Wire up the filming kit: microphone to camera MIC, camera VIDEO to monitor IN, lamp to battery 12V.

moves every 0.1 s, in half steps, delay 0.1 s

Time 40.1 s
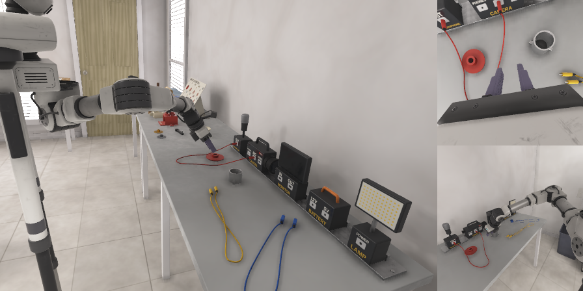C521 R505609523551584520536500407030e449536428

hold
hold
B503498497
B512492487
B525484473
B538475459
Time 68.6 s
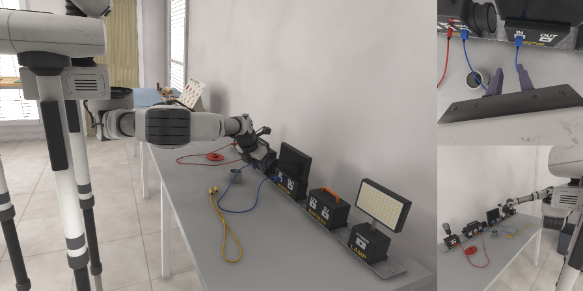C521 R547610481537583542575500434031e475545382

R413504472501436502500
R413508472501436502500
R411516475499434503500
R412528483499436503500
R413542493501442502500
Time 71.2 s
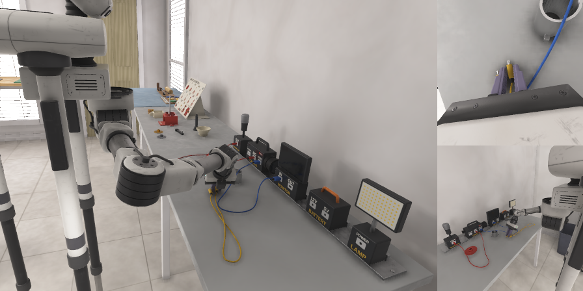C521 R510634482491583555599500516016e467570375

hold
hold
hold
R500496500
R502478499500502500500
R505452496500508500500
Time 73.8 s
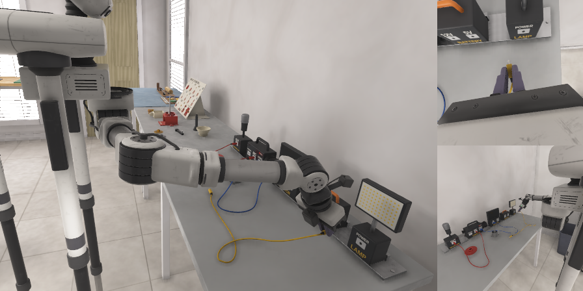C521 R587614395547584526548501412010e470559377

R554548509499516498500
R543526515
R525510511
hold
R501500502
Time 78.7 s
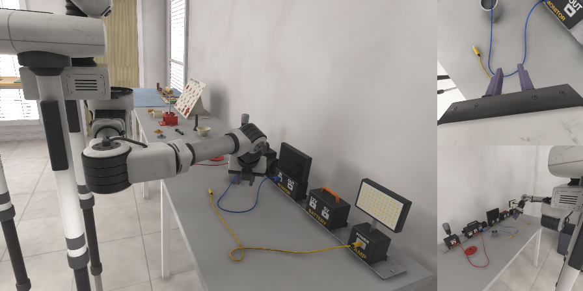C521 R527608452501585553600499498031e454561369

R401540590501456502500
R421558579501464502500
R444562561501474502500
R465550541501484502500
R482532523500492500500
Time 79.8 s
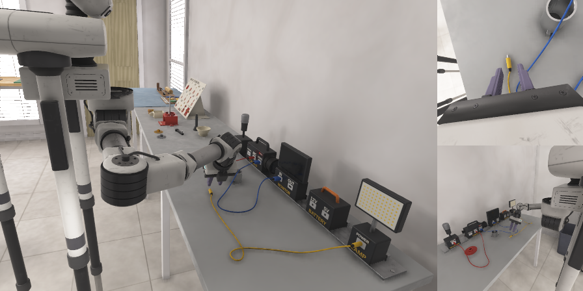C521 R508622471485585551596500527031e460569372

R488540521502504499500
R489546523502504499500
R490542520
R494532515
R498516507
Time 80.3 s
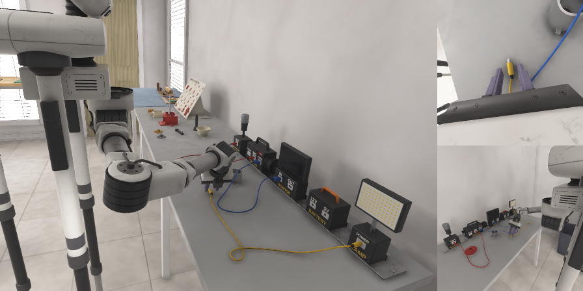C521 R505631476486584552597500525031e461573373

hold
hold
R500500500500500500469
hold
hold
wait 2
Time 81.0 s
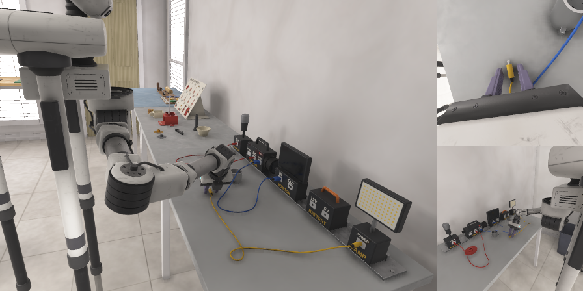C521 R505633477487584552597500525027e462574373

hold
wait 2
R500496500
R501480497500504500500
R505458496500510500500
R516432490498518501500
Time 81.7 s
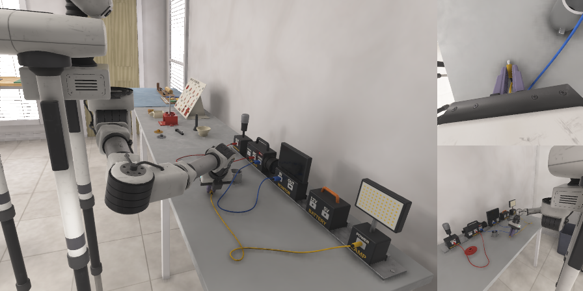C521 R505631477487584552597500523010e461572373

R532414481498528501500
R558420466500542500500
R583440451500552500500
R599466444500558500500
R607486437499560498500
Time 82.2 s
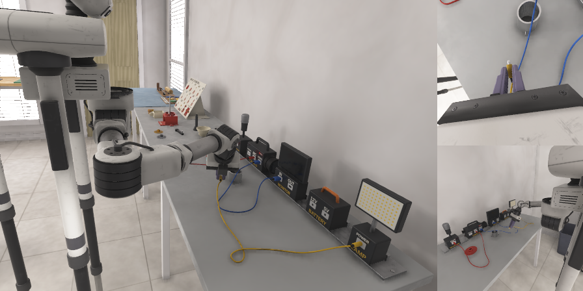C521 R519613469504585553600501491010e457561371

R609498436499560498500
R611500433499560498500
R611502433497560499500
R610502432497560499500
R608500432497560499500
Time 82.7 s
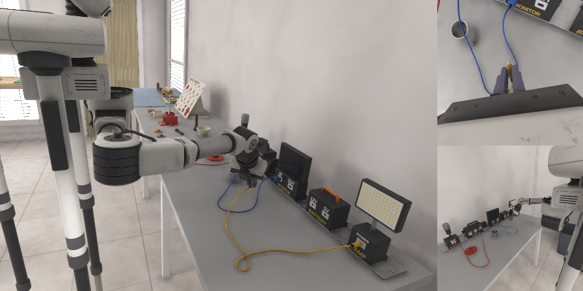C521 R547613452530585543581501442010e460555372

R608500432499558498500
R606512439499556498500
R600526452497552499500
R583544476497542499500e560496535
R565554499497530499500
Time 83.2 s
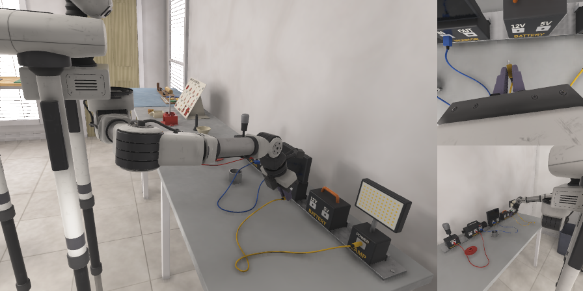C521 R573616438546586524545501411010e472551379

R548544511500516500500
R537524515500506500500
R522508508
hold
R500500500
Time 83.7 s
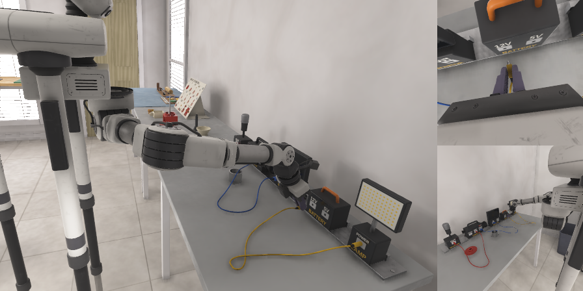C521 R583623440548586518536500407010e479554384

hold
hold
hold
R513500506
R525498513
R530498515
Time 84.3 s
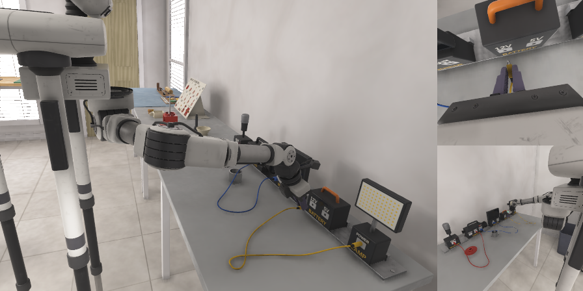C521 R585623441548586519536500407010e481554385

R527500512
R525500511499502498500
R522500509501502496500
R522500509501500496500
R526500508
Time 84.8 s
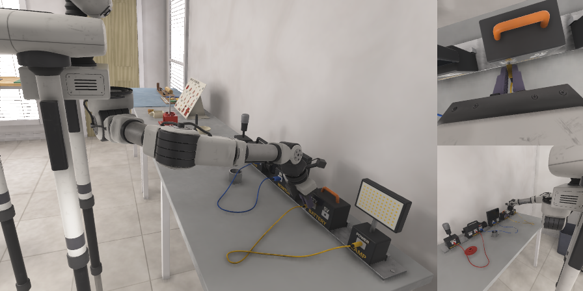C521 R590623443548586518535500406010e486555389

R523500507
R516500505
R508500504501500496500
R500498500501500497500
R497498499
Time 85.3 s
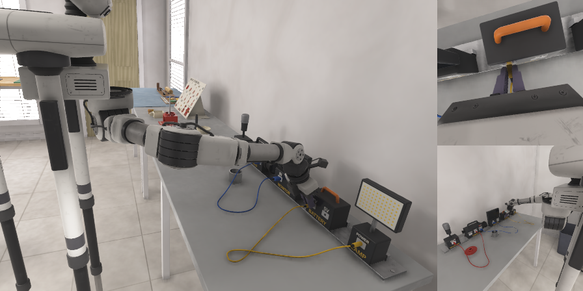C521 R590623443547586518536500407010e486555389

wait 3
R498498501500500500540
R498498501500500500540
R498498501500500500540
R498498501500500500540
R498498501500500500540
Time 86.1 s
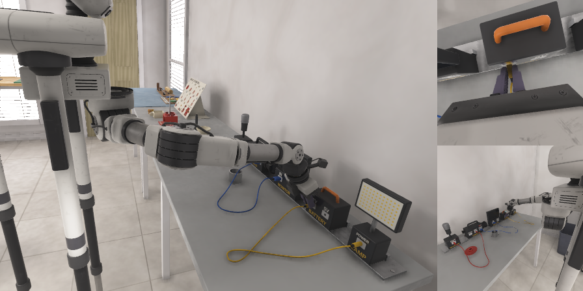C521 R590623444548586518535500406016e486555389

R499500498500500500540
R499502498500500500526
hold
R500500500
hold
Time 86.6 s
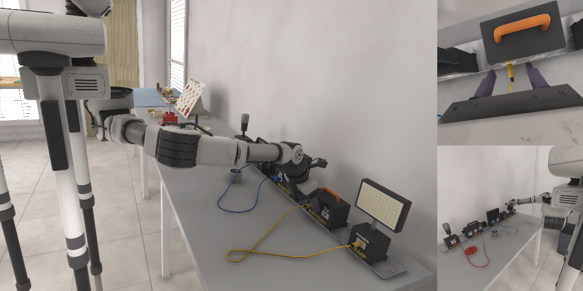C521 R590623443548586518535500406063e486555389

R500498500
R491486497
R478468492
R461448486
R447434480
R432426474
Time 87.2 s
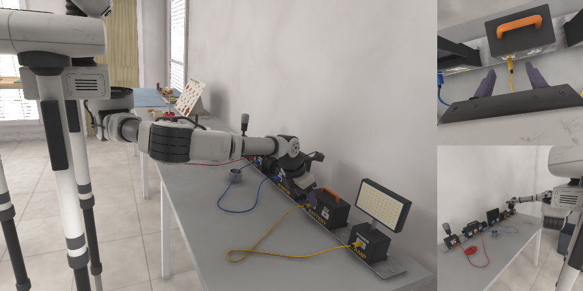C521 R583614441548586518535500406063e479549384

R423426473
R425432472
R435440477
R452456482
R468470487
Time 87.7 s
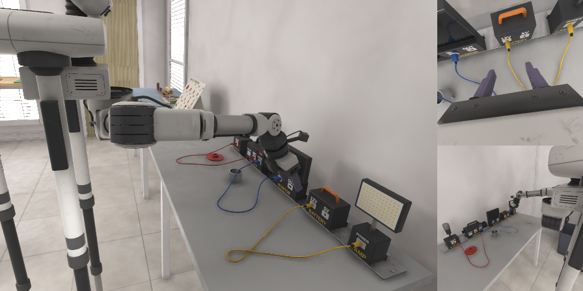C521 R567598435548586518535500406063e465540378

R484486495
hold
R500500500
hold
hold
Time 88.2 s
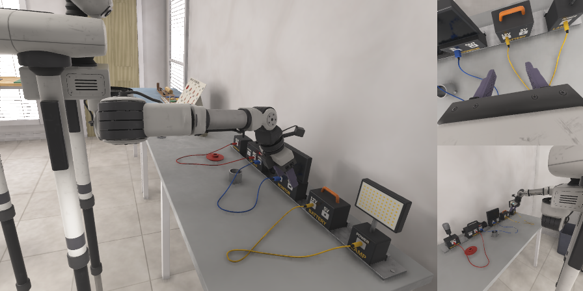C521 R564595434548586518535500407063e460538376

hold
hold
hold
hold
hold
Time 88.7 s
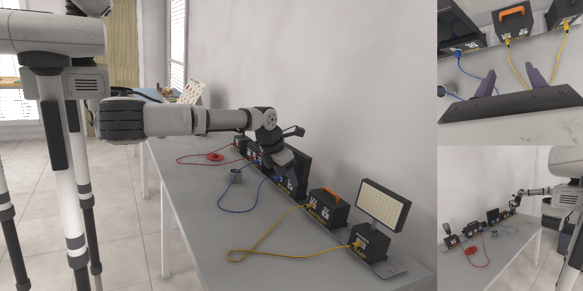C521 R564595434548586518536500407063e460538376

done
